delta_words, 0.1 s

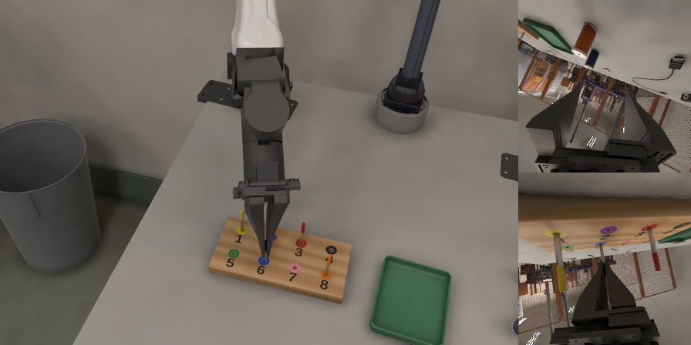R 28 637 483, 7 59 -80, 100 0 9, 4. L 505 584 465, -54 54 -64, 83 22 -51, 75. Camera 1539, 2 71 71, 100 -3 0

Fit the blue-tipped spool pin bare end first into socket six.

R open 18 L right 0
